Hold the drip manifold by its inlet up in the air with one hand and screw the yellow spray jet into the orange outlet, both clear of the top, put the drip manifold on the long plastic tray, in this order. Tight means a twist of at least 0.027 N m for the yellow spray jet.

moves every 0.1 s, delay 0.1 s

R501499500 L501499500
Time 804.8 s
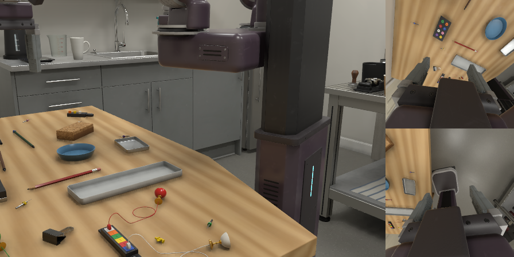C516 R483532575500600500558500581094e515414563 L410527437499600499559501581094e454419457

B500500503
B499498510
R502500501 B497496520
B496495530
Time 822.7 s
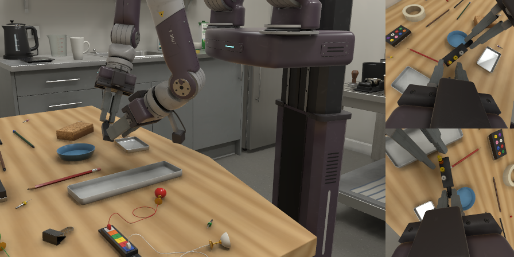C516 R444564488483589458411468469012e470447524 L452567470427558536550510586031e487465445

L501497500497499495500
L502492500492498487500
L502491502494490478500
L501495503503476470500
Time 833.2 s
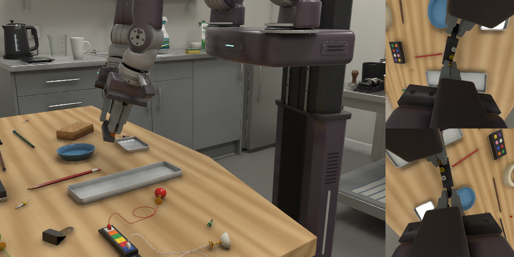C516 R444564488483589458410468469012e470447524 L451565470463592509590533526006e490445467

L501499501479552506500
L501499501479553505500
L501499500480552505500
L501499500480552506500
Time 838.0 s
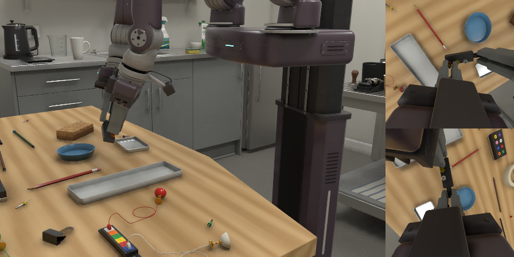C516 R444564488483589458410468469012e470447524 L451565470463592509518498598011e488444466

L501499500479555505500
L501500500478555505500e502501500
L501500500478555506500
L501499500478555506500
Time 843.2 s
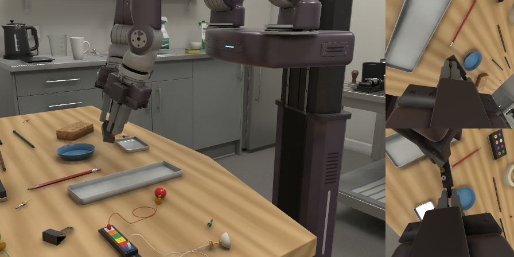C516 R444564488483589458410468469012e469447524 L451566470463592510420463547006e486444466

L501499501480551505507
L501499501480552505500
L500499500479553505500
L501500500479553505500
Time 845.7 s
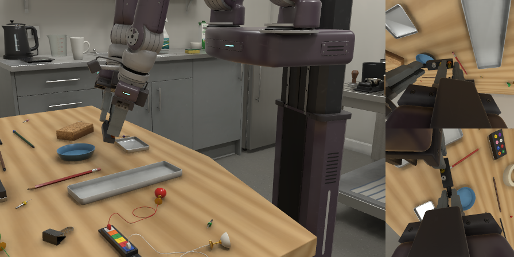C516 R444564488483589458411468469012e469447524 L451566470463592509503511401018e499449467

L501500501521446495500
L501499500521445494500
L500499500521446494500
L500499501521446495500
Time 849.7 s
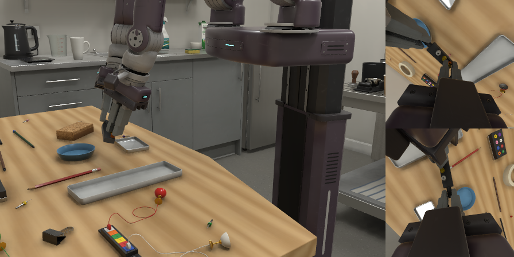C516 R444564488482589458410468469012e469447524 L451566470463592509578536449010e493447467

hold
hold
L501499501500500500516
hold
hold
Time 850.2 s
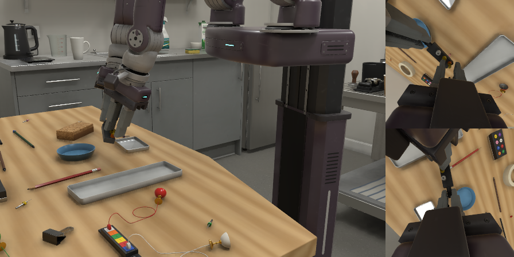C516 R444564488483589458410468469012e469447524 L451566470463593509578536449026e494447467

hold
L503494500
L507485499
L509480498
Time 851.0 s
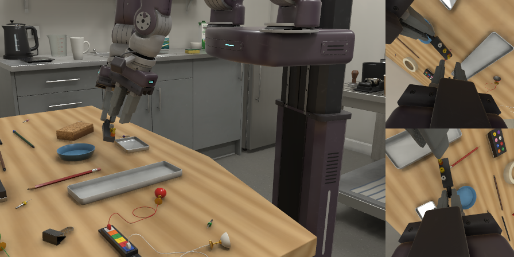C516 R445564489482588457408469476012e469446525 L455556467460591510578540451026e499438465

R519484523493533492500 L520468468507488513500
R524481517493535491500 L513473476507489512500
R529478505492536490500 L499483487507494509500
R527482491492533491500 L482492489502503506500
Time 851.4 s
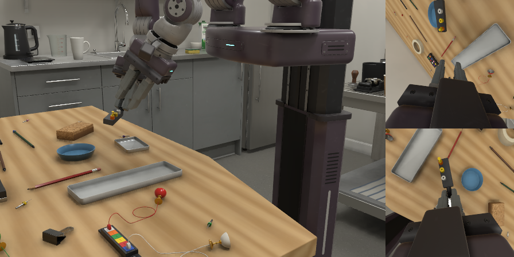C516 R454557497471587459405481526012e475440527 L461544455443582512576557468026e510430456

R520492478491528494500 L468496482495513504500
R510504469492523498500 L468498477490518502500
R499516465494520502500 L480499476487516499500
R497523462497517503500 L494501487489510497500
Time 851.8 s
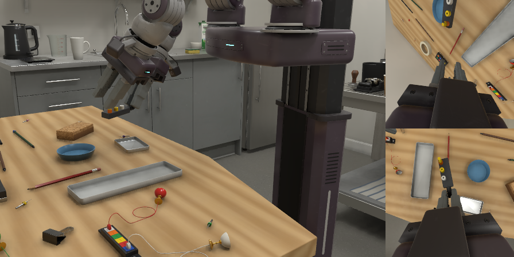C516 R460555487461584463423492563012e487437518 L449543447443580517566557451026e507432450

R502524460498513502500 L505505506493503494500
R509522458498509500500 L513511523496498492500
R515521459498505499500 L519514533499496491500
R521520458497503497500 L522515536501495490500
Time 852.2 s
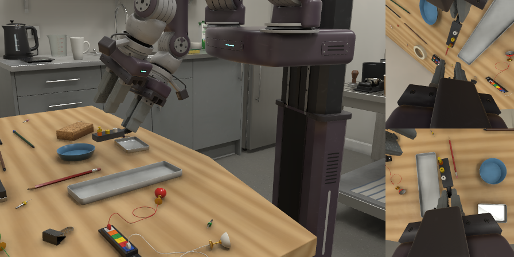C516 R462566470453583469436493576011e494450503 L452547451451587511569546443026e505432453

R525518459497502496500 L525515534501495489500
R521517469497501496500 L522512526501496491500
R512518484 L512506514
R502512493
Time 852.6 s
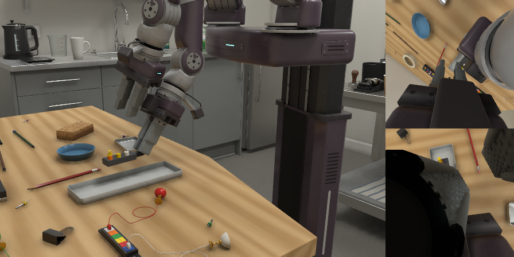C516 R470573457455583467439498579012e502460494 L459552462461592509577538448026e504433462

R499506499502499498500
hold
hold
hold
hold
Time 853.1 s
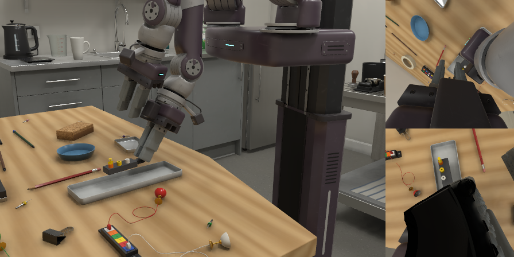C516 R471577455456584467438499579012e502463493 L461553463463592510578537449026e504434462

L501499501
hold
R500499501
R500504501
R501514501
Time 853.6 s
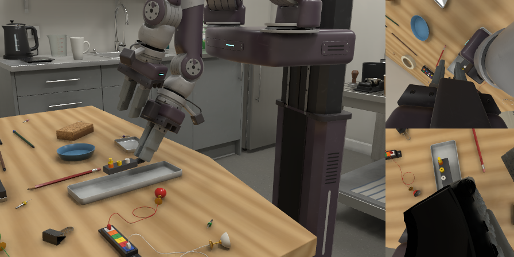C516 R471577455456584467438498579012e502463493 L461553463463592510578537449025e504434462

R501520501499501500500
R501518501
R501512501500500500500
R501508501
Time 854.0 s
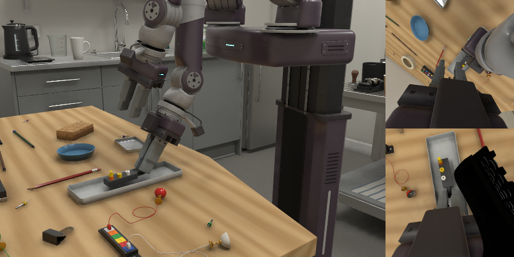C516 R471585455456584468439499579012e501470492 L461553463463592510578537449026e504434462

R501504501
R501502501
R501501501500500500515
hold
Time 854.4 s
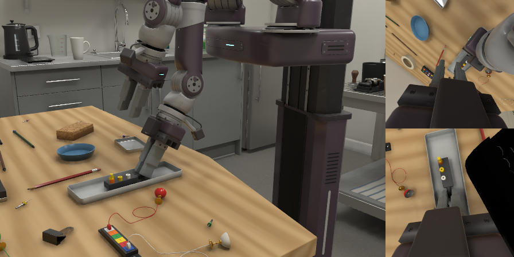C516 R471586455456584467439499579012e501472491 L461553463463592510578537449026e504434462

hold
hold
hold
hold
R502489502
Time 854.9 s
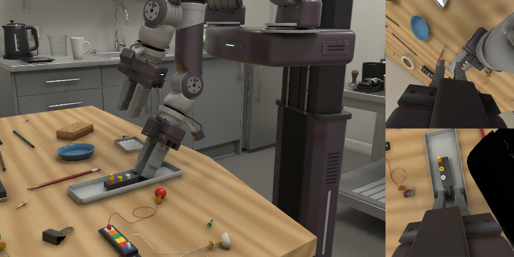C516 R471587455456584468439499579027e501472491 L461553463463592510578537449026e504434462

R504479504500500500524
R507469506
R510463508
R512460509
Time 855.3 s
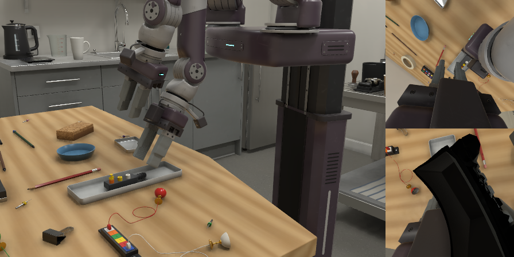C516 R473577456456584467439499579051e503465493 L461553463463592510578537449026e504434462

R513462510
R511467509
R508472505
R504483502
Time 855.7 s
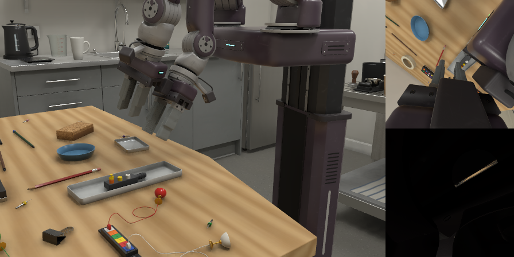C516 R478564460456584468439498579051e507450497 L461552463464593510578536449026e504433462

hold
hold
hold
hold
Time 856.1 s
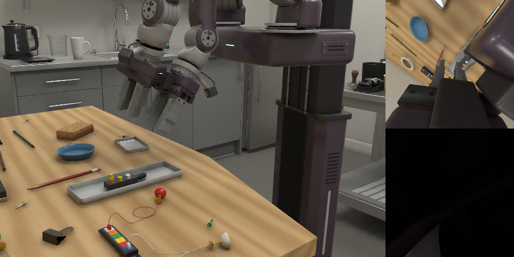C516 R478561461456584467439498579051e508447498 L461552463464593510578536448026e503433462

L500497494
L499494486
R500498500 L497491478
L496489472
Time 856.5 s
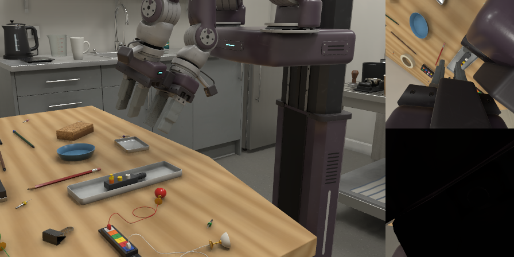C516 R478561460456584468439498579051e508446498 L460551459464593510578536449026e503432460

L496488469
L497488470
L497489476
L498492482
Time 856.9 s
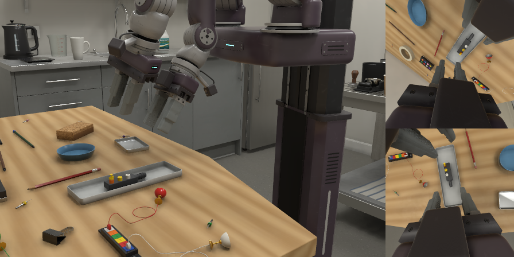C516 R478561460456584468439499579051e508446498 L459546446463592510578537449026e503429451

L499495491
hold
L500499501
L500499501
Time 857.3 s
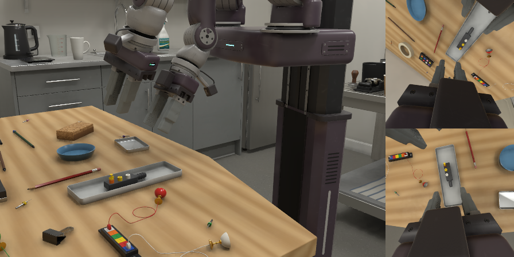C516 R478561460456584468439499579051e508446498 L458545442463592510578537449026e503427448

hold
hold
hold
hold
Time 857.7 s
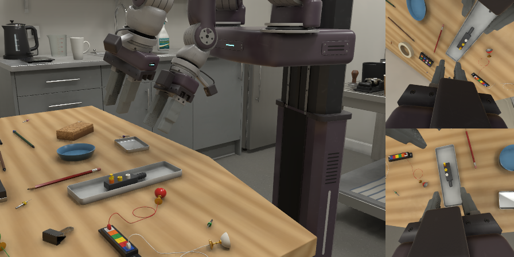C516 R478561460456584468439499579051e508446498 L458545442463592510578537449026e503427448

hold
hold
hold
hold
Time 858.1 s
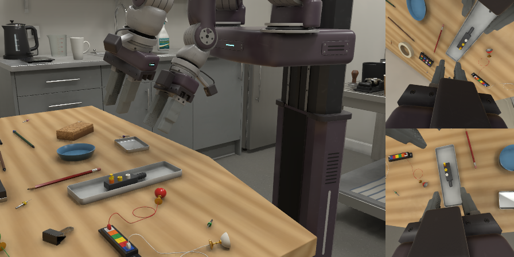C516 R478561460456584468439499579051e508446498 L458545442463592510578537449026e503427448

done
